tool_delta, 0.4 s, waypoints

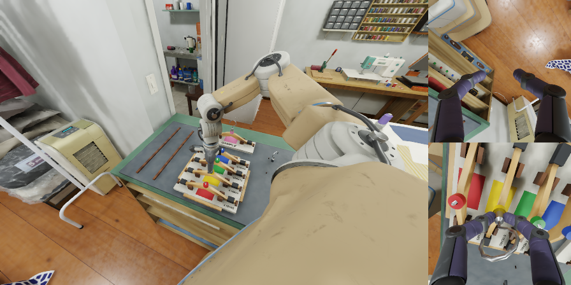R -11 531 394, 0 100 0, 10 0 99, 8, tips 0 -13 145, 0 12 146. L -434 421 -31, 0 100 -1, -91 0 -42, 41, tips 0 29 146, 0 -29 146. Base. Head -48 43. Camera 649, 0 68 73, 100 0 0

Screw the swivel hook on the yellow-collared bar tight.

R501500500500500499509t500496500i500505500 L500500500i500499500
